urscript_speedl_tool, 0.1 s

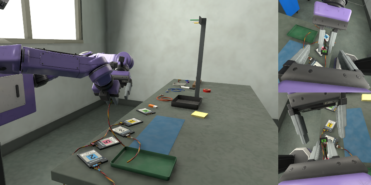R -104 247 848, 14 72 69, 98 -1 -19, 23. L -99 228 872, -15 62 -77, -98 0 19, 94. Camera 409, 1 24 97, 100 -3 0

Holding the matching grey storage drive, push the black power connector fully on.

speedl(in_tool([-0.016, 0.005, -0.023, -0.03, -0.28, 0.03]), a=5) # right
rq_move(255) # right
speedl(in_tool([-0.003, 0.002, -0.051, 0.00, 0.00, 0.00]), a=5) # left
rq_move(0) # left
